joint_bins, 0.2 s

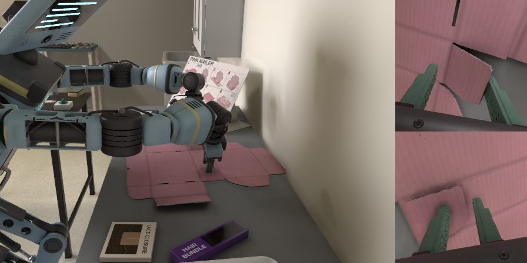R joints 122 14 -93 52 109 -73 33, 673 -64 28, 0 37 -93, -1 93 37, 31. L joints 122 23 -87 57 100 -81 34, 673 149 44, 1 -28 -96, -1 96 -28, 60. Torso joints 284. Base. Camera 438 -1087 538, 18 92 -35, 98 -18 2

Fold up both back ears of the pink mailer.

128 129 128 129 128 128 128 71 129 126 136 126 134 127 128 138 128 128 128 128
